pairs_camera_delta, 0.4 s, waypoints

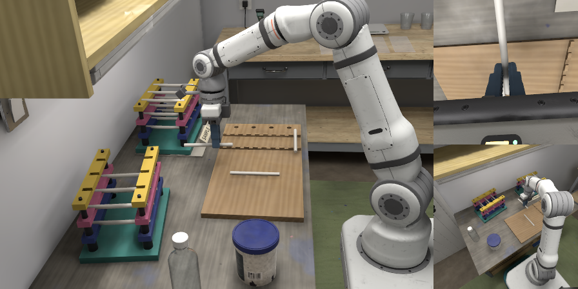R -1 -6 1248, 8 92 40, 15 -40 90, 8. Base. Camera 706, -6 -87 -49

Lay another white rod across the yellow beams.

position x=-142 y=-27 z=-60 rotation rx=-6.3 ry=+1.3 rz=+2.8 grip=-8 | base forward=+0 left=+0 turn_left=+0.0
